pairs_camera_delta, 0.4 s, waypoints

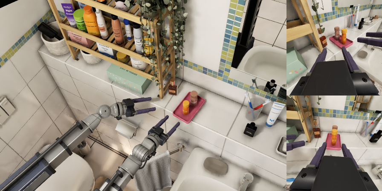R 134 120 1459, 60 -51 61, 79 46 -39, 52. L 38 42 1528, 92 -14 35, 32 78 -54, 52. Camera 1393, -9 -55 -83

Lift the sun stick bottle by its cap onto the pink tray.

R: position x=-7 y=+8 z=-4 rotation rx=-0.9 ry=-0.3 rz=+0.3 | L: position x=+0 y=+0 z=+0 rotation rx=-0.1 ry=+0.1 rz=-0.1
